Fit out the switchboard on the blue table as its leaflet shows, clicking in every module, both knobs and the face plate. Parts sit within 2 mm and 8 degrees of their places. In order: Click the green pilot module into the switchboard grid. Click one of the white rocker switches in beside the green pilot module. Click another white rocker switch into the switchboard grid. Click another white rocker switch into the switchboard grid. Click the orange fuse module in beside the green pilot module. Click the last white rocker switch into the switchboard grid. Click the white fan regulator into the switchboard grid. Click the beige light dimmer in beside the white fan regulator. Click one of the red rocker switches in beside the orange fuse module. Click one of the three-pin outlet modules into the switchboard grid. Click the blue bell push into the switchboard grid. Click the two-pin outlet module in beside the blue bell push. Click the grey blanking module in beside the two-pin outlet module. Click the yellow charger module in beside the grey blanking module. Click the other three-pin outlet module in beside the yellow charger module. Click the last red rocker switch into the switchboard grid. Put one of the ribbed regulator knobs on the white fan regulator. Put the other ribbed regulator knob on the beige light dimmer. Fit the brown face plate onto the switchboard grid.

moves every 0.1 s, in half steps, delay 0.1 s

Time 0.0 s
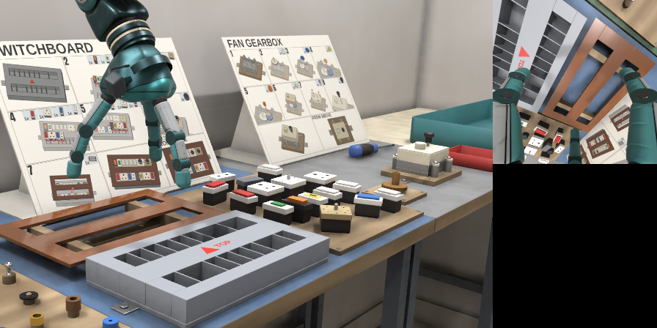C513 R464558476500600500423500564148t500416653i573542653m427542653e495475445

hold
R500500500500496500500t500506500i495497500m505497500
R500500500500490500500t500512500i490494500m510494500
R500500500500476500500t500511500i490494500m510494500
R500500500500462500500t500509500i491495500m509495500
R498502501500448500500t500506500i491495500m509495500
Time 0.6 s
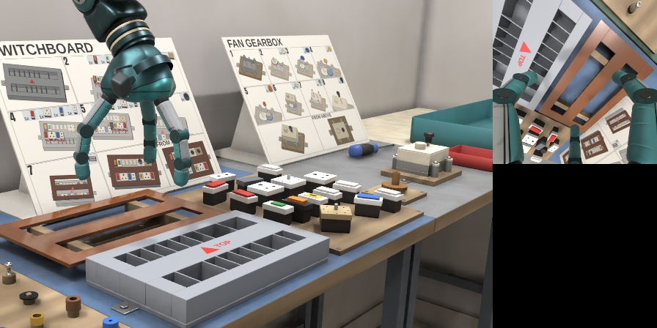C513 R465558476500600500416500554128t500428653i562536653m438536653e495475445

R498502501500438500500t500505500i491495500m509495500
R499500498500434500500t500505500i491495500m509495500
R501496497502434499500t500507500i491495500m509495500
R502494499502434499500t500508500i490494500m510494500
R502494499500432500500t500508500i490494500m510494500
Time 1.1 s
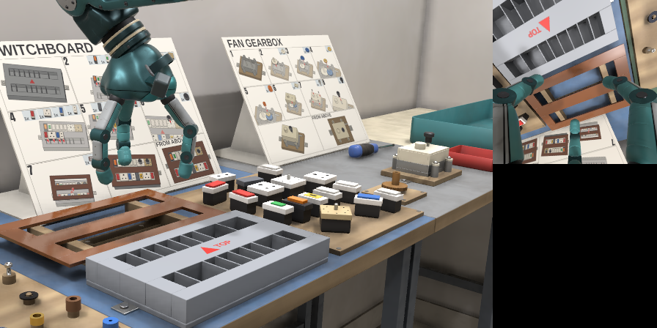C513 R464557476500600500400500502100t500438653i549528653m451528653e496483437

R502492499500432500500t500508500i490494500m510494500
R499490498500432500500t500508500i490494500m510494500
R499488498502434499500t500508500i489494500m511494500
R500490500500434500500t500510500i489494500m511494500
R500490500500432500500t500512500i489494500m511494500
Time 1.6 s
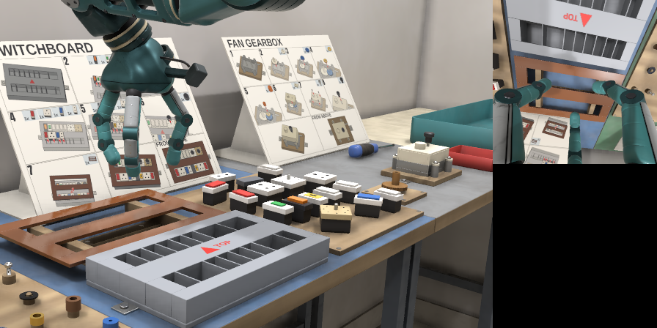C513 R464555476500600500417500445068t500451653i533519653m467519653e502493429

R502490499500432500500t500512500i489493500m511493500
R502490499501432502500t500513499i488493499m512493499
R502490499501434502500t500513499i488493499m512493499
R500490500500438500500t500513500i489494500m511494500
R500490500500444500500t500512500i496497500m504497500
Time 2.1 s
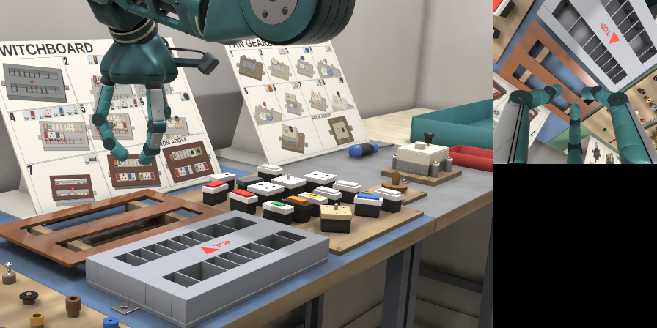C513 R465552476500600500463500407028t500471652i516509653m484509653e511500422

R500492500500456500500t500512500i496498500m504498500
R500496500500470500500t500505500i497499499m503499499
R500498500501484502500t500509495i484491491m516491491
R500500500t500502500i499499500m501499500
R500500500500500500500t500505498i495497497m505497497
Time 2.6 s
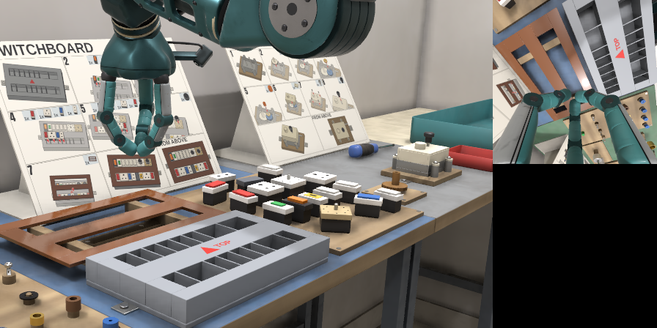C513 R465551476500600500491500400002t500486650i506504650m494504650e515503420

Rt500514493i483490487m517490487
Rt500499502i503502502m497502502
Rt500499501i497498499m503498499 B500500497
Rt500497502i501500501m499500501 B500500491
Rt500498501i502501501m498501501 B500500481
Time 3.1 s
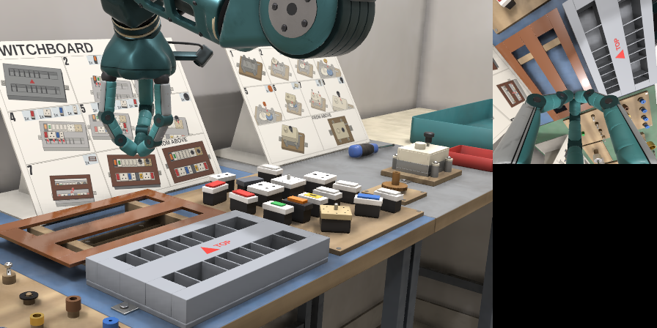C513 R465551477500600500490500400002t500489651i507504651m493504651e516503420

R503500501t500499502i504502502m496502502 B500500470
B500500460
B500500452
R501500502 B500500444
B500500436
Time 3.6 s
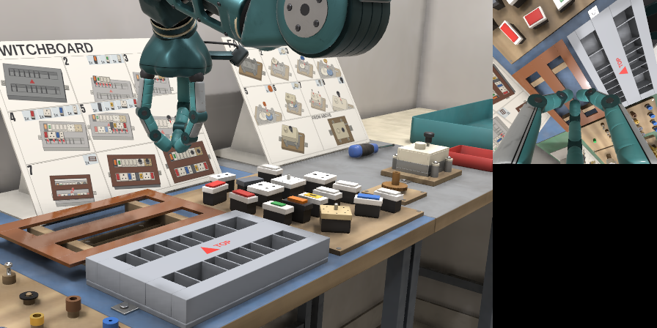C513 R480551490500600500476500403008t500488653i510506653m490506653e522503426

B500500430
B500500425
R503498501 B500500421
B500500417
B500500414
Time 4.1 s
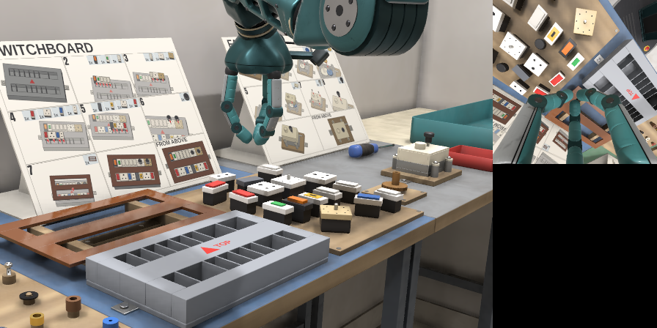C513 R512550508500600500451500413008t500488653i510506653m489506653e535503436

B500500413
B500500414
B500500416
B500500419
B500500422
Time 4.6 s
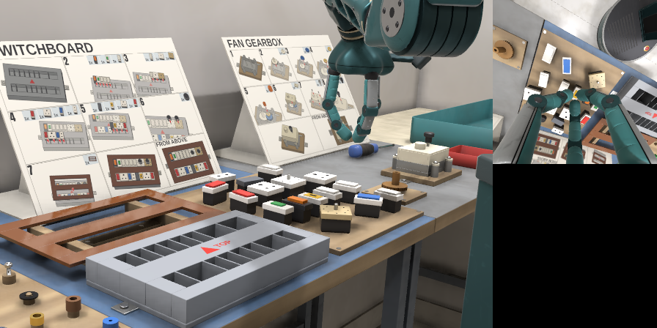C513 R548550517500600500429500430008t500488653i510506653m489506653e548503441

B500500427
B500500433
B500500440
R498500501 B500500448
B500500456
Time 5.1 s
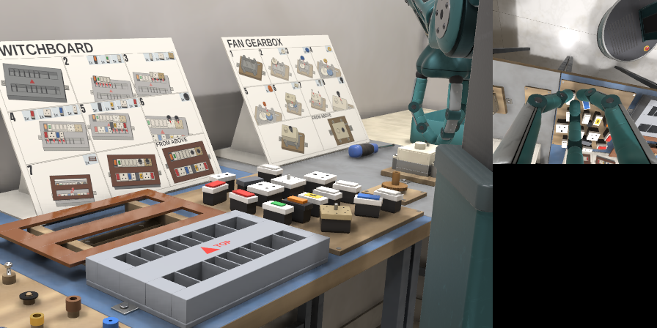C513 R581551517500600500414500449008t500488653i510506653m489506653e563503443

B500500465
R497500499 B500500475
B500500486
R496500500 B502500496
B510500508
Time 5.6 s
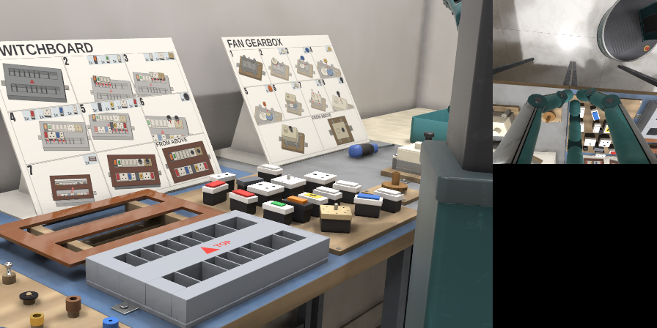C513 R593551514500600500409500458008t500488653i510506653m489506653e570503442

B525500522
B540501536
B552502546
B559503552
R497504508 B561503552
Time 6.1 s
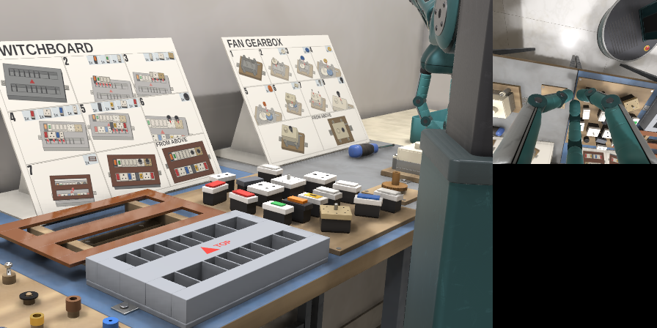C513 R581550534500600500414500448008t500488653i511506653m489506653e567503457

B557503549
B549502542
B537501532
B522501518
R504496494
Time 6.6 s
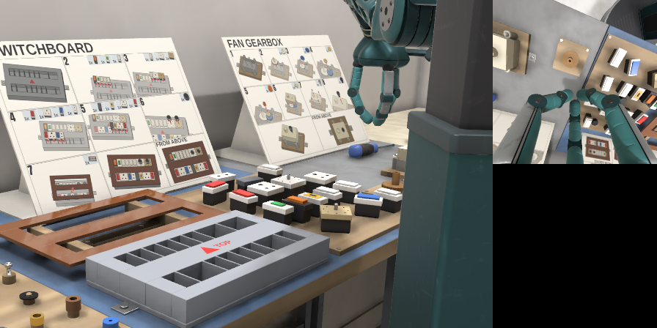C513 R560551561500600499423500436008t500488653i511506653m489506653e557503484

hold
R505496491
hold
hold
hold
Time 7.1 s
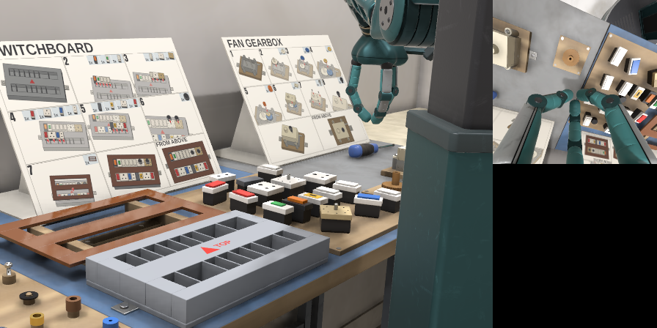C513 R560550561500600500423500436008t500488653i511506653m489506653e556503485

R491502491500498500500
R481498474500494500500
R461498448500488500500
R443498428500480500500
R425502409500474500500
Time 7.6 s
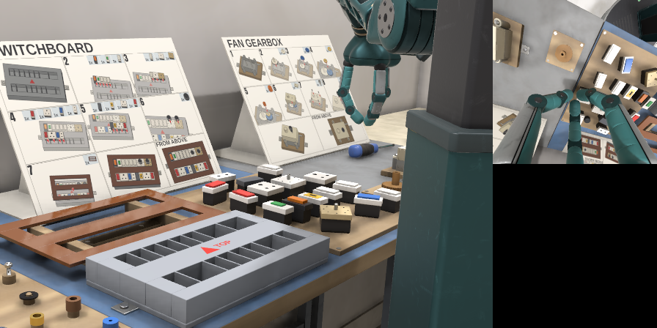C513 R553550552500600500429500430008t500488653i511506653m489506653e555507477

R417504400500470500500
R413518393498464501500
R412534391498460501500
R414562390498458501500
R416582394498456501500
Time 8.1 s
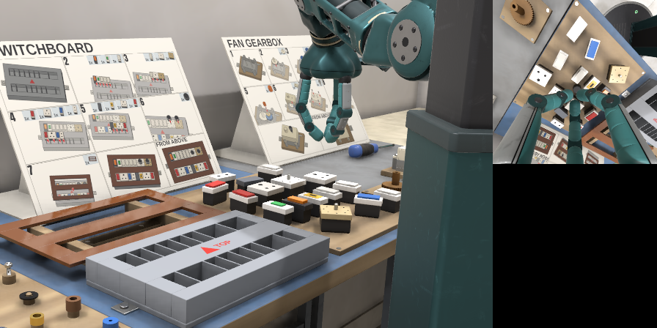C513 R530557525501600501455501411008t500488653i511506653m489506653e557512455

R422578402498458501500
R431560416498462501500
R450538442499470503500
R469522464499480503500
R485510483
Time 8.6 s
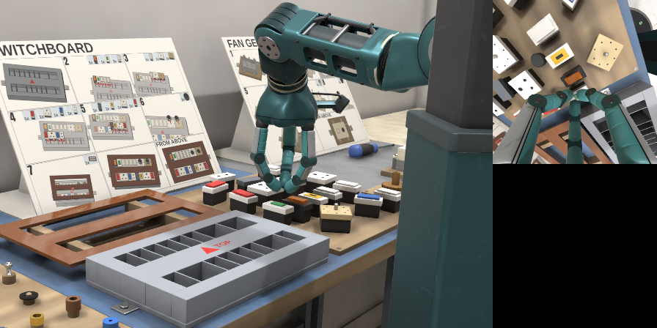C513 R516570507501600500482501402008t500488653i511506653m489506653e562512447

hold
hold
hold
hold
R500504496498498501500
R503510492
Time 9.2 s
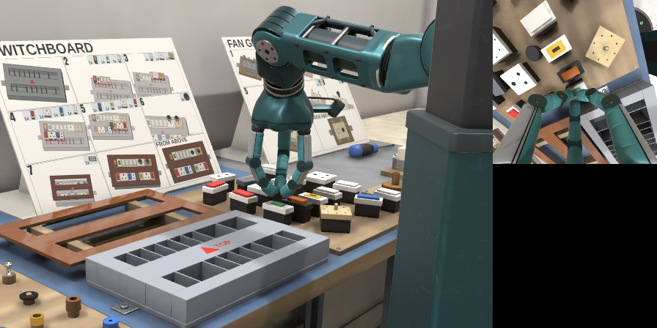C513 R515571506500600500484500401008t500488653i511506653m489506653e562512446

R504514494
R501514497
R500512500
R500512500
R496508502
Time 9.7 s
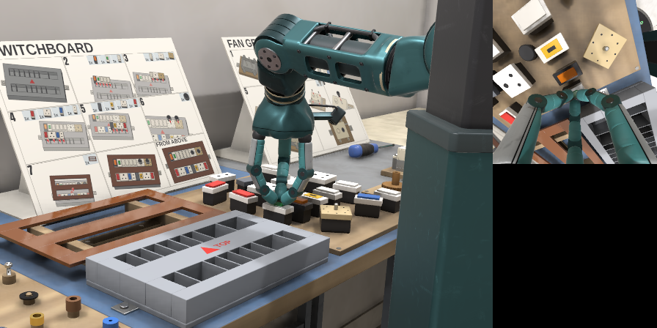C513 R515574505500600499485499401008t500488653i511506653m489506653e563512446

R493502503
R489502505
R486502507
R484502508
R484502508
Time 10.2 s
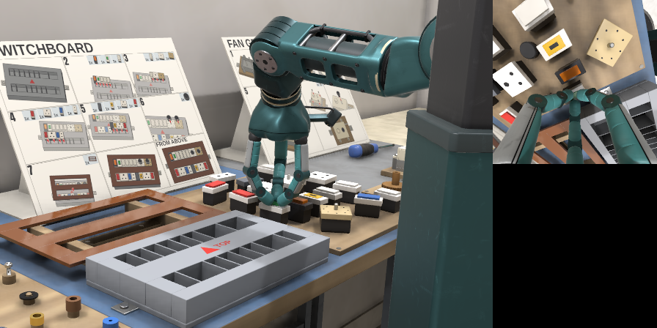C513 R513575506500600499484499401008t500488652i511506653m489506653e561512448

R487502506t500499500
R491502504
R495496503
R498488501
R504484498
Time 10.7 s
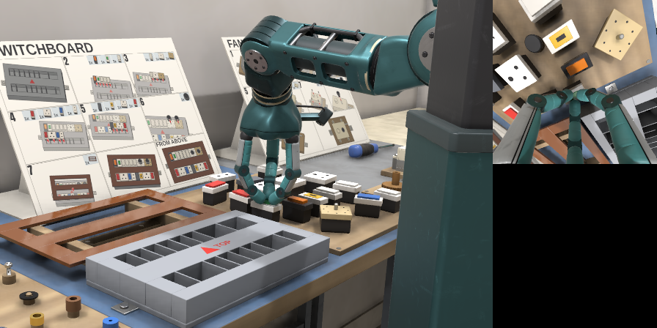C513 R510574507500600499484499401008t500487652i511506653m489506653e559512449

R509486496t500498500i502501500m497502500
R510490493t500492500i507504500m493504500
R508494494t500487500i512507500m488507500
Rt500489500
hold
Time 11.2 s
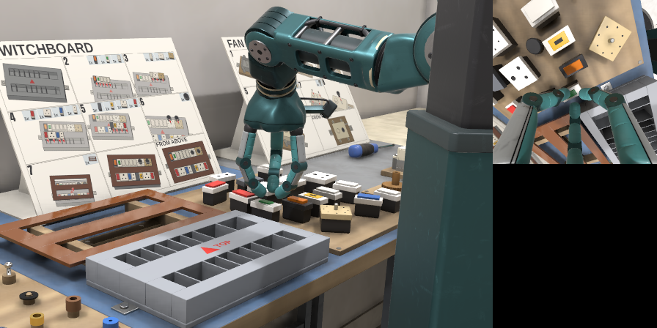C513 R512571506500600499484499401023t500480652i516510652m483510652e561512448

hold
hold
hold
hold
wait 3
R500510500503500501500
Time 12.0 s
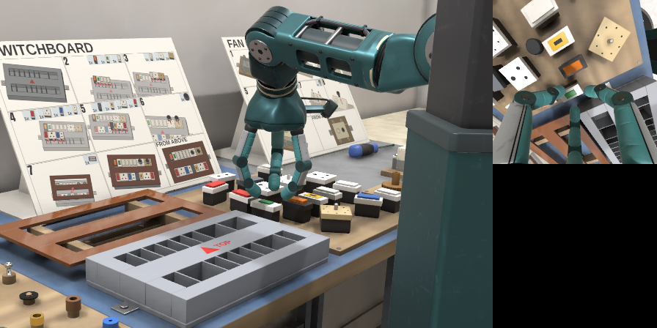C513 R512571506500600499484499401037t500473652i523513653m477513653e561512448

R500520500
R502526499
R500526500t500503500i497498500m503498500
R500520500t500505500i495497500m505497500
R500512500t500505500
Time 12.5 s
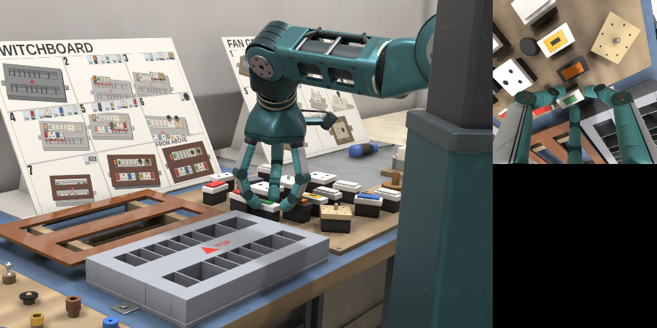C513 R512577506500600500484500401034t500475652i522513653m478513653e561512447

Rt500505500i495497500m505497500
R500502500t500503499i496498498m504498498
Rt500507497i491495495m510494495
Rt500511494i486492491m515491491
Rt500512494i485492492m516491491
